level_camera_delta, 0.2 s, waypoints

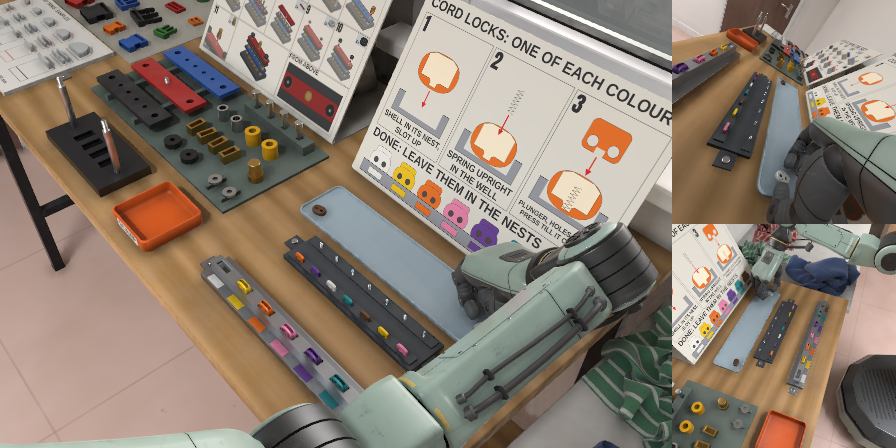R 182 708 537, 0 100 -1, -39 0 92, 12, tips 23 34 129, 23 78 131, 8 52 90, -13 49 79. Base. Camera 713, -1 70 72, 100 1 0

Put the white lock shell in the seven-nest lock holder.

R500501500500500500497t499503500i501497500m500500499r500500500 B500500500
